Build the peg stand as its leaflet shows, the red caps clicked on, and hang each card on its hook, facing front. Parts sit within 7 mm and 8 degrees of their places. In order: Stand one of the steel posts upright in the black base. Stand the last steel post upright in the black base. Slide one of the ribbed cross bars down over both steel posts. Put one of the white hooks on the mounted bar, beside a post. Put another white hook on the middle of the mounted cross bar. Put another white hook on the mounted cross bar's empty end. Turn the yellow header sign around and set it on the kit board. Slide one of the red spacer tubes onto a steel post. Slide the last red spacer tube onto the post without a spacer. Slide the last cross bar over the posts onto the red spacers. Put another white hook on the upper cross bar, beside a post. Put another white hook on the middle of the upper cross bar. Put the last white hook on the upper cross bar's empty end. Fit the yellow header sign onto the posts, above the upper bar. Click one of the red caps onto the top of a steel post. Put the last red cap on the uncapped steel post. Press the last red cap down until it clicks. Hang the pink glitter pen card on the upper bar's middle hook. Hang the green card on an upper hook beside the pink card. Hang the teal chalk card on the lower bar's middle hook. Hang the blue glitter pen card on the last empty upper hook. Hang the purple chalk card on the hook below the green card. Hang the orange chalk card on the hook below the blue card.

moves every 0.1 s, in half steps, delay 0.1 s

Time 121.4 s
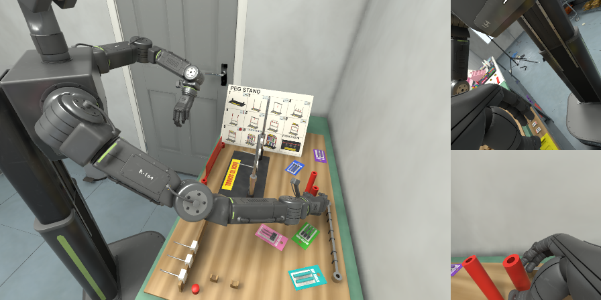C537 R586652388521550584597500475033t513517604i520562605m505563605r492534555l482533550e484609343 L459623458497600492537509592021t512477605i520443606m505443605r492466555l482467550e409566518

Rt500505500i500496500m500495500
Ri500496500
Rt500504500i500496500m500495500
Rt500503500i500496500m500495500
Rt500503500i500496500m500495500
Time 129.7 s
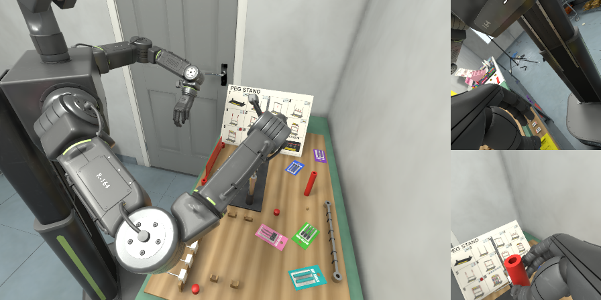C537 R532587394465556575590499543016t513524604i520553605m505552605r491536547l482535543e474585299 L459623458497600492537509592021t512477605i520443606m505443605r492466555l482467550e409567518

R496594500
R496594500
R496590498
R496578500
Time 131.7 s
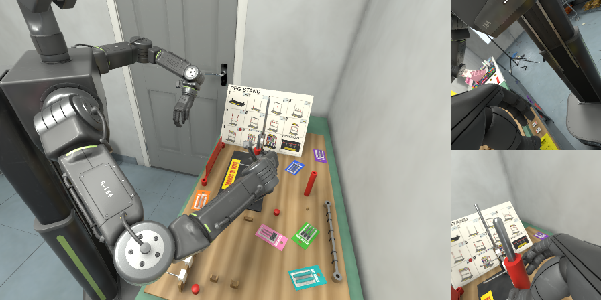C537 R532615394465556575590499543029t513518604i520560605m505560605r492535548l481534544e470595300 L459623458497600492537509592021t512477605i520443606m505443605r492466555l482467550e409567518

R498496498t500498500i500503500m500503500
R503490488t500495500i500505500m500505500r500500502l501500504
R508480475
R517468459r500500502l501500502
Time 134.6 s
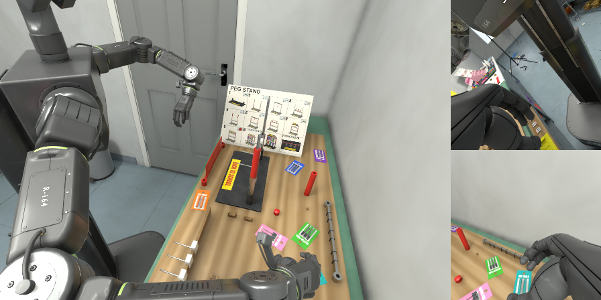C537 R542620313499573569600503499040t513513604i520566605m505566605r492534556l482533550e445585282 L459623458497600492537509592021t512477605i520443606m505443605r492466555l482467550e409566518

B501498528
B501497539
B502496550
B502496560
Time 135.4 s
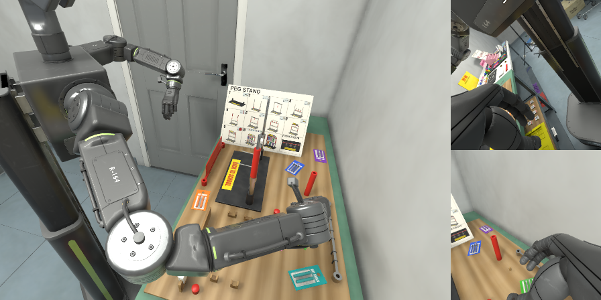C537 R560620356480573566597503526040t513513604i520566605m505566605r492534556l482533550e475585300 L441623474499600491511509599021t512477605i520443606m505443605r492466555l482467550e377566518

B502495578
B502494576
B502494571
B502495564
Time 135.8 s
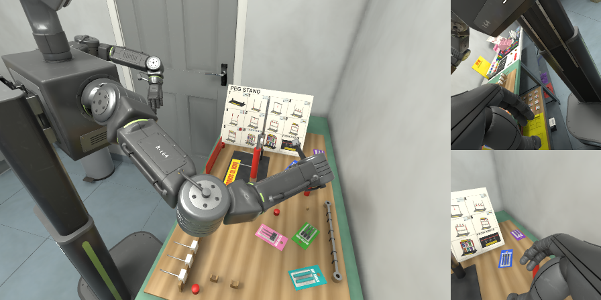C537 R566620401464573558587503550040t513513604i520566605m505566605r492534556l482533550e500585327 L420623484502600491485509599021t512477605i520443606m505443605r492466555l482467550e344566509

B502496556
B501497547
B501497537
B501498525
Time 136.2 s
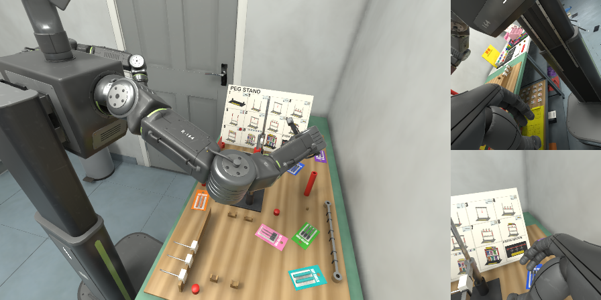C537 R564620426456573553579503561040t513513604i520566605m505566605r492534556l482533550e507585340 L408623487503600492471509595021t512477605i520443606m505443605r492466555l482467550e332566502

B501499512
hold
hold
hold
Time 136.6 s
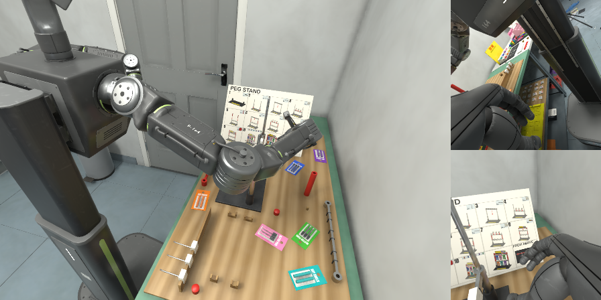C537 R563620434454573551576503565040t513513604i520566605m505566605r492534556l482533550e510585346 L404623488503600492467509594021t512477605i520443606m505443605r492466555l482467550e327566499

hold
hold
R509502487498504498500
R522508474496508496500
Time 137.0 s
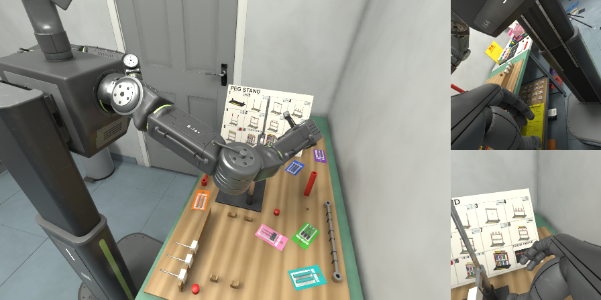C537 R563620433454573551576503565040t513513604i520566605m505566605r492534556l482533550e510585346 L404623488503600492467509594021t512477605i520443606m505443605r492466555l482467550e327566499

R537516455494514496500
R548524442494518494500
R559528431491522493500
R564532425489524491500
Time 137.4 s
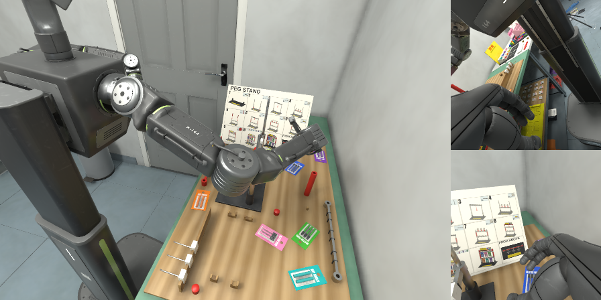C537 R570623426460575552581503558040t513513604i520566605m505566605r492534556l482533550e509586345 L404623488503600492467509594021t512477605i520443606m505443605r492466555l482467550e327566500

R568534423487526491500e500496498
R568538423487528491500e502494500
R566540425487528491500e504494504
R561540431487528489500e509496507
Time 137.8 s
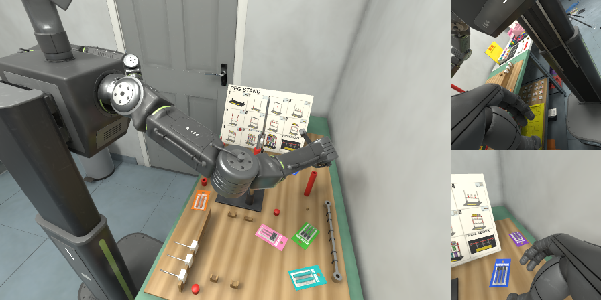C537 R582630413471580552589503545040t513513604i520566605m505566605r492534556l482533550e509586345 L404623488503600492467509594021t512477605i520443606m505443605r492466555l482467550e327566499

R552538444487526491500
R539536459487524491500
R524530476489518493500
R511524491494514494500
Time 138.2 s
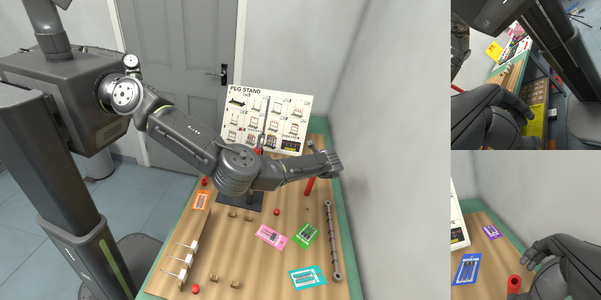C537 R591637404482585550595501532040t513513604i520566605m505566605r492534556l482533550e510586346 L404623488503600492467509594021t512477605i520443606m505443605r492466555l482467550e327566499

R502514498496508496500
R498504500
hold
hold
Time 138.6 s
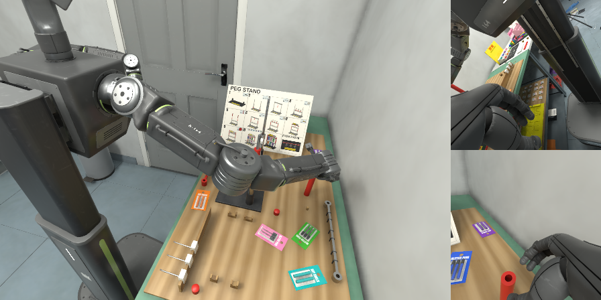C537 R593640404486587548596500527040t513513604i520566605m505566605r492534556l482533550e510586346 L404623488503600492467509594021t512477605i520443606m505443605r492466555l482467550e327566499

hold
hold
R496512506t500501500
R493524515t500506500i499498500m500497500r500500499
R491532519t500502500i500498500m500498500r500499500
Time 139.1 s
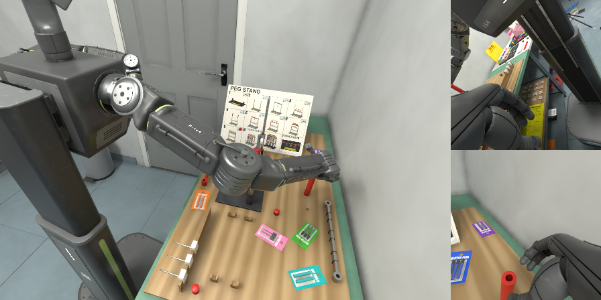C537 R593642405486587548596500527038t513514604i520565605m505565605r492534555l482533550e510586347 L404623488503600492467509594021t512477605i520443606m505443605r492466555l482467550e327566499

R491530517t500502500r500499500
R493524513t500507499i500496500m500496499r500500499l500500499
R495518510t500501500i500500501m500499500r500501500l501500500
R494510506t500505500i500498500m500497500r500501499l500500499
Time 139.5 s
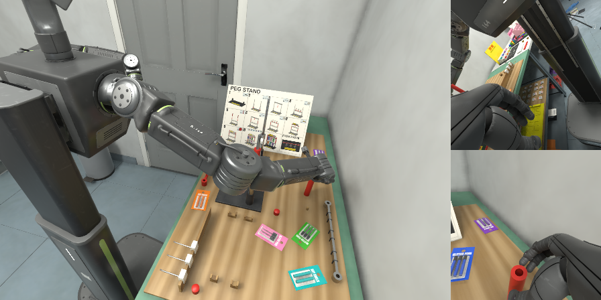C537 R592647408486587548596500527029t513520604i520562605m505562605r492534555l482533549e511588349 L404623488503600492467509594021t512477605i520443606m505443605r492466555l482467550e327566499

Rt500497501i500499500m500501501r500500501l500500501
Ri500499500
R498498498500502500500t500501500i500497500m500498500
Rt500505500i500495500m500494500
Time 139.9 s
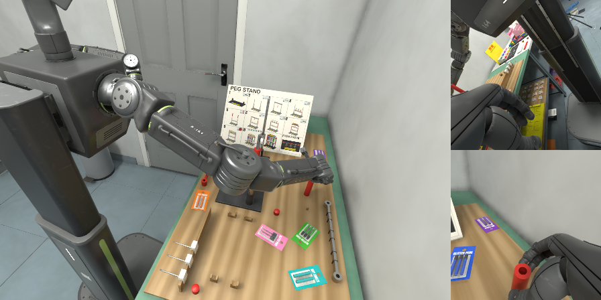C537 R592647408486587548596500527031t513518605i520561605m505562606r492534556l482533550e511589349 L404623488503600492467509594021t512477605i520443606m505443605r492466555l482467550e327566499

Ri500495500
Rt500504500i500495500m500495500
Rt500504500i500495500m500494500
Rt500504500i500495500m500494500
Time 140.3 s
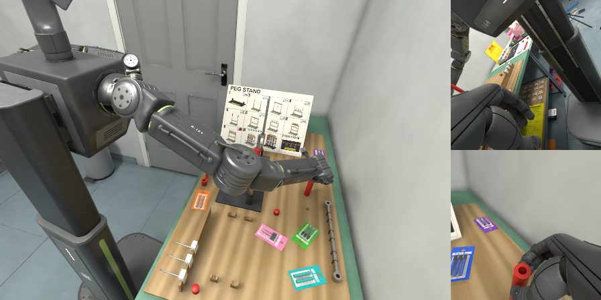C537 R592647408487587548596500526020t513523605i520556605m505555605r492534556l482533550e511588349 L404623488503600492467509594021t512477605i520443606m505443605r492466555l482467550e327566499

Rt500502500i500495500m500494500
Rt500501500i500498500m500498499
Rt500507498i499498499m500497498r500500499l501500499
Rt501513496i499496498m500495497r500500498l501500498
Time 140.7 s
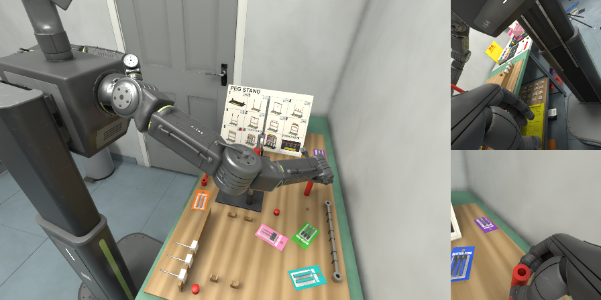C537 R592647408487587548596500526016t513523605i520552606m505552606r492534556l482533550e511588349 L404623488503600492467509594021t512477605i520443606m505443605r492466555l482467550e327566499

Rt501516495i499494498m500493497r500500497
Rl501500498
Rr500500498l500500498
Rr500500498
Rr500500498l500500498
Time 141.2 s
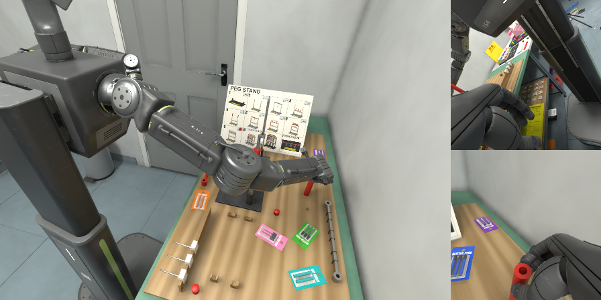C537 R592647408487587548596500526014t513525604i520552605m505552605r492533552l482533547e511588349 L404623488503600492467509594021t512477605i520443606m505443605r492466555l482467550e327566499

hold
Rr500500498l500501498
R496488498
R496474498
R498452506498496500500r500501498l500501498
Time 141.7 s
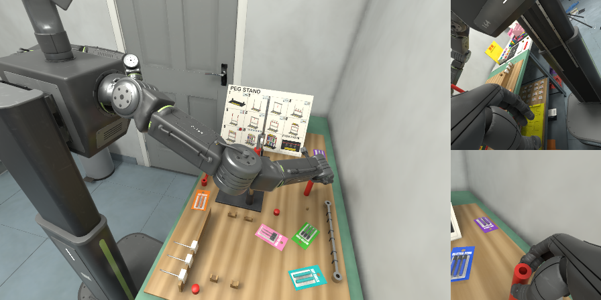C537 R592646408487587548596500526014t513525604i520552605m505552605r492533550l482534545e511588348 L404623488503600492467509594021t512477605i520443606m505443605r492466555l482467550e327566499

R499430518494490502500
R501412540492482505500e530440522
R499402564488478507500
R494398581488476507500r500501499
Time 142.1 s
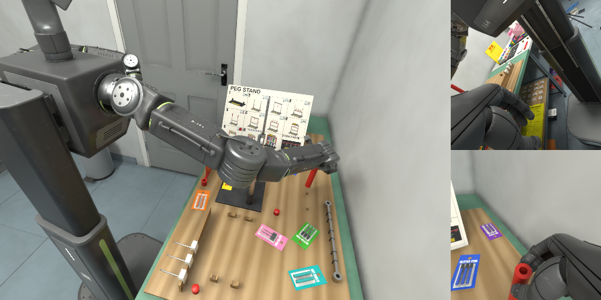C537 R592633414481588543594503534014t513525604i520552605m505553605r492534548l482535543e515579351 L404623487503600492467509594021t512477605i520443606m505443605r492466555l482467550e327566499

R486398585488476507500
R476396584490476507500
R468396581492478507500
R460396579496480506500
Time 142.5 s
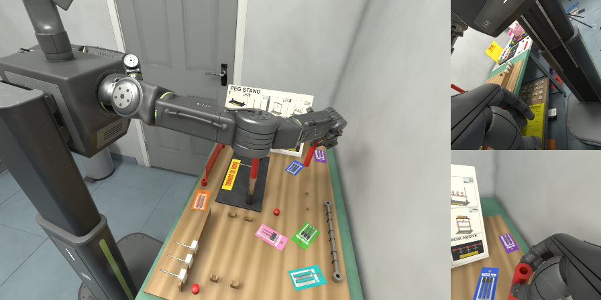C537 R589617428472590534588510546014t513525604i520552605m505553605r492535547l482535543e520565360 L404623488503600492467509594021t512477605i520443606m505443605r492466555l482467550e327566499

R452396576498480504500
R445396570500482504500
R441396567502482502500
R436396561504484502500
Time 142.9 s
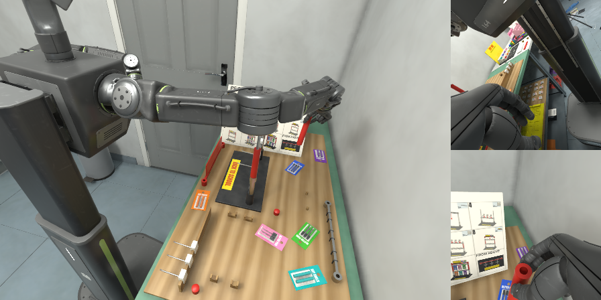C537 R581599441467589530582512556014t513525604i520552605m505553605r492535547l482535543e521556364 L404623488503600492467509594021t512477605i520443606m505443605r492466555l482467550e327566499

R432396557504484500500
R430396553506486500500
R428396550508486499500
R425396546510488499500e492458503
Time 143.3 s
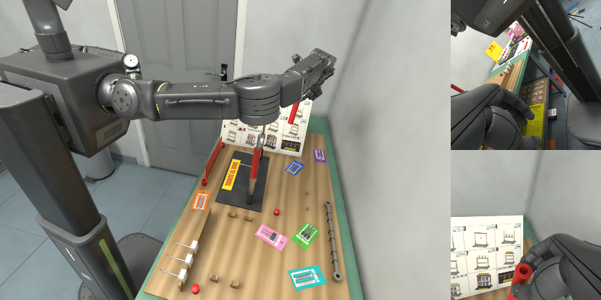C537 R570582451465589530577510563014t513525604i520552605m505553605r492535547l482535543e520550365 L404623488503600492467509594021t512477605i520443606m505443605r492466555l482467550e327566499

R423396542510488497500
R421398540510488495500
R421400536512488495500
R424426532512490495500
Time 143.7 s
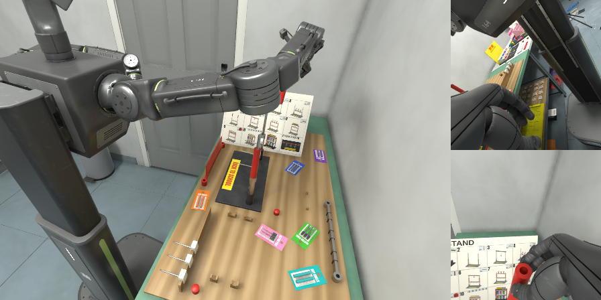C537 R557565458465588533573504568014t513525604i520552605m505553605r492535547l482535543e518543365 L404623488503600492467509594021t512477605i520443606m505443605r492466555l482467550e327566499

R438468525510492497500
R455508515506494498500
R476530506504496500500
R490530501
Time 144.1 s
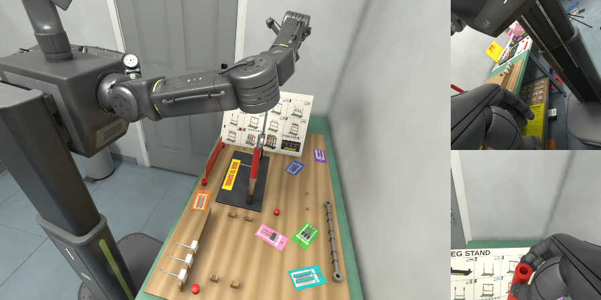C537 R549563462465587535570500571014t513525604i520552605m505553605r492535547l482535543e518544363 L404623488503600492467509594021t512477605i520443606m505443605r492466555l482467550e327566499

R496520498
hold
hold
hold
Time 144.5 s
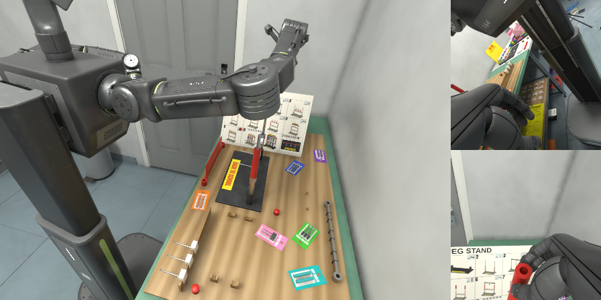C537 R549565462465587535570500571014t513525604i520552605m505553605r492535547l482535543e519546362 L404623488503600492467509594021t512477605i520443606m505443605r492466555l482467550e327566499

hold
hold
R494498498498500494500
R494500496497500490500
R494502496497500490500
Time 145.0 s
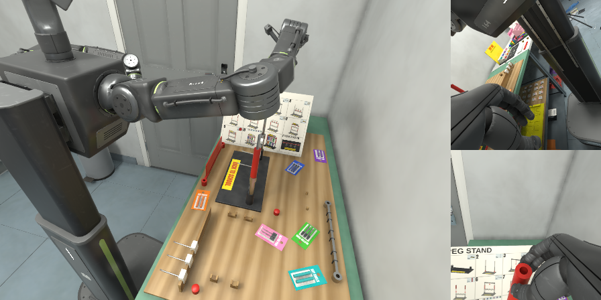C537 R549565462466587535570499571014t513525604i520552605m505553605r492535547l482535543e519546362 L404623488503600492467509594021t512477605i520443606m505443605r492466555l482467550e327566499

R494504496
R496508498
R496510498
R496512498
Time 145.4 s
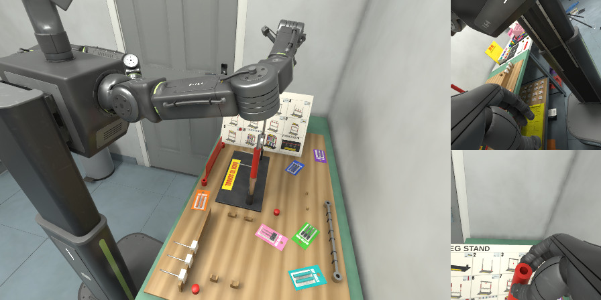C537 R549567462469589534570497571014t513525604i520552605m505553605r492535547l482535543e519547362 L404623488503600492467509594021t512477605i520443606m505443605r492466555l482467550e327566499

R496512498
R496512498
R496512498
hold
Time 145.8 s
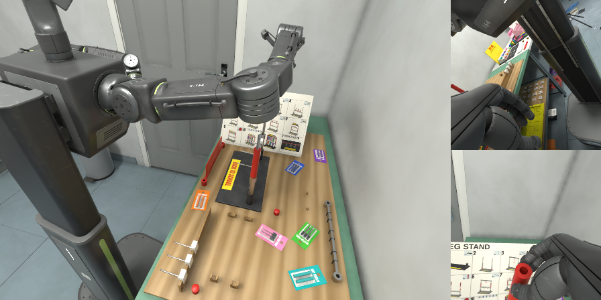C537 R549569462469589534570497571014t513525604i520552605m505553605r492535547l482535543e519548362 L404623488503600492467509594021t512477605i520443606m505443605r492466555l482467550e327566499

hold
hold
hold
R498512496
R498528496
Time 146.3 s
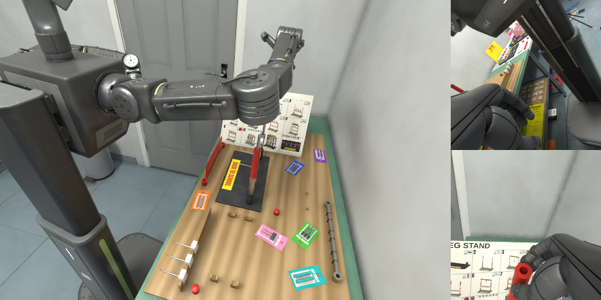C537 R549570462469589534570497571014t513525604i520552605m505553605r492535547l482535543e519549362 L404623488503600492467509594021t512477605i520443606m505443605r492466555l482467550e327566499

R498550496
R496566496
R496580496502500498500
R496588496
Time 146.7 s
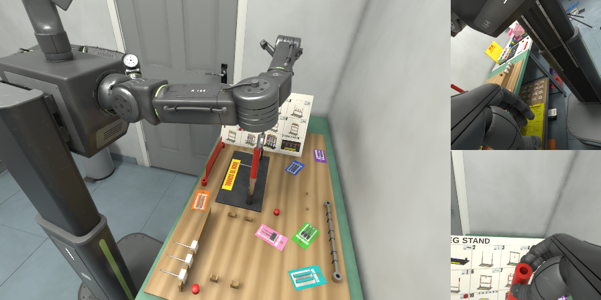C537 R549579462469589534570497571014t513525604i520552605m505553605r492535547l482535543e520556360 L404623488503600492467509594021t512477605i520443606m505443605r492466555l482467550e327566499

R496592496t500513496m499492497r499501500
R496594496
R496594496
R496588498e500512500
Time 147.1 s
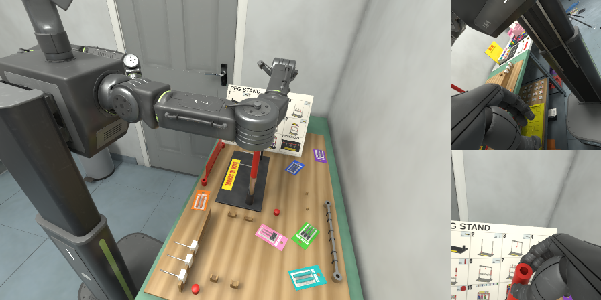C537 R549595462469589535570496571014t513525604i520552605m505552606r491536547l482535543e520567359 L404623488503600492467509594021t512477605i520443606m505443605r492466555l482467550e327566499

R496576496e502490500
R496560496e502478502
R496540496
R496524496
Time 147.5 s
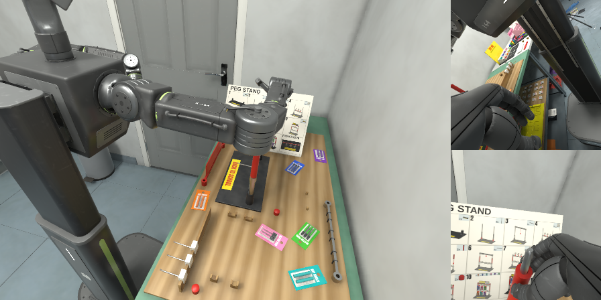C537 R549608462469589535570496571014t513525604i520552605m505552606r491536547l482535543e520566359 L404623488503600492467509594021t512477605i520443606m505443605r492466555l482467550e327566499

R496512496
hold
hold
hold
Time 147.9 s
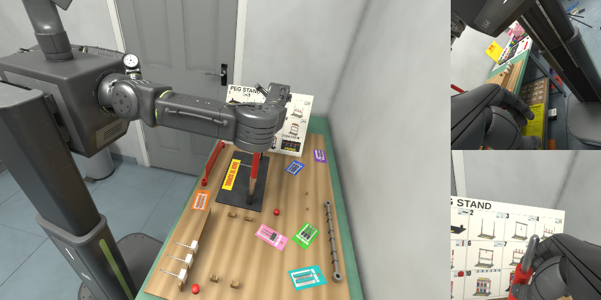C537 R549611462469589535570496571014t513525604i520552605m505552606r491536547l482535543e520565359 L404623488503600492467509594021t512477605i520443606m505443605r492466555l482467550e327566499

Rt500510498i499495499m500494498
Rt500503499i500498499m500498499
Rt500499500i500501500m500501500
Rt500499500i500502500
Rt500499500i500502500m500502500
Rt500498500i500502500m500503500
Rt500494500i500506500m500507500r500499501l500500501
Rt499494500i500507500r500499504l500499503
